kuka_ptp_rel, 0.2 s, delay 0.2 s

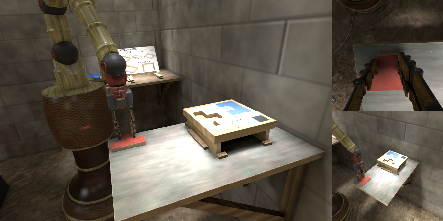R joints -16 1 65 77 0 38 25, 524 141 34, 0 0 -100, 16 99 0, 44. Torso joints 183. Camera 1201 -8 411, -82 41 -40, 47 88 -6

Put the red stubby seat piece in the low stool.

PTP_REL {A1 -0.08, A2 -0.01, A3 -0.21, A4 -0.07, A5 -0.05, A6 0.33, A7 0.60}
GRIP(33.3)
